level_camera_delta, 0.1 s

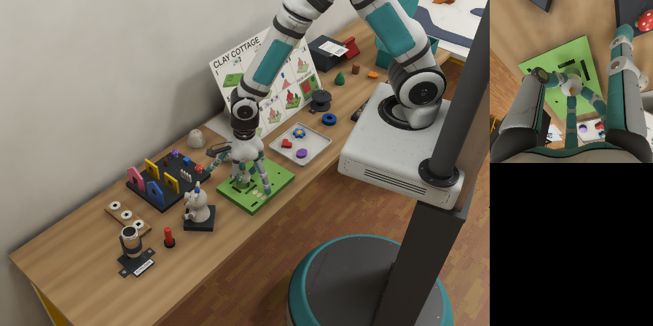R -2 1019 1002, -1 100 0, 46 1 89, 32, tips 0 -23 146, 95 -31 143, 14 20 147, -14 20 146, -89 -29 145. Base. Camera 1083, 0 70 72, 100 0 0

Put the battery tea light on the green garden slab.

R500504500500500500485t500511495i505499496m494491496r506493496l500500500
